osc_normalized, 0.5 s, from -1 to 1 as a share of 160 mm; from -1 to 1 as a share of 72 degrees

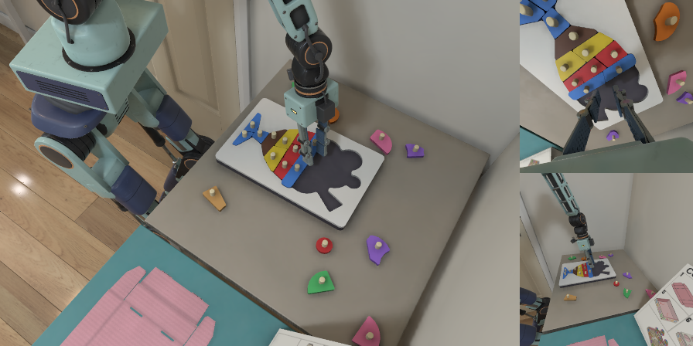R 510 6 817, 18 -12 -98, 54 84 0, 30. Base. Camera 563 -558 1634, -16 49 -86, 95 31 0

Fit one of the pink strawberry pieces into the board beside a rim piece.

[0.584, 0.534, -0.002, 0.073, 0.090, -0.185, 0.57, 0.000, 0.000, 0.000]
